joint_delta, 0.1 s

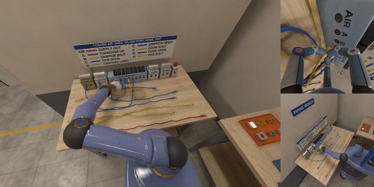R joints -77 70 -65 101 30 14 69, 633 166 60, 71 -37 -60, 35 -55 76, 9, tips 0 -14 132, 8 4 130, -12 7 133. Torso joints 543. Base. Head -12 52. Camera 14 136 710, 60 -13 -79, -21 -98 0

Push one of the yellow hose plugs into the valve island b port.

R500499500501500499499492t499512490i501500503m513486485 B500500500
